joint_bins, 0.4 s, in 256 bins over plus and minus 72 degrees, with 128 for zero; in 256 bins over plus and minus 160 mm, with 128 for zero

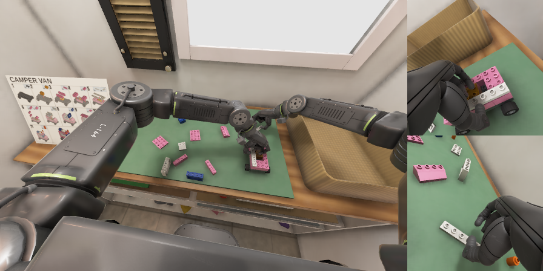R joints 92 41 -115 74 125 -35 -29, 613 -188 47, -10 10 -99, 71 70 0, 10, tips 14 24 90, 14 56 92, 5 36 63, -8 34 56, -18 32 50. L joints 87 9 -102 88 102 -42 -6, 430 -145 76, -18 -1 -98, -14 99 2, 17, tips 14 -18 91, 14 -60 92, 5 -36 60, -8 -34 53, -18 -34 46. Torso joints 674. Base. Head 8 51. Camera 130 10 538, 62 9 -78, 15 -99 0

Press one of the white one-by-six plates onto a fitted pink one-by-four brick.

128 128 128 128 128 128 128 32 128 128 128 128 128 128 128 128 128 128 128 128 128 128 128 139 127 115 145 77 135 217 73 128 127 127 128 128 128 128 128 128 128 128 128 128 129 129 128 128 128 128 128 128
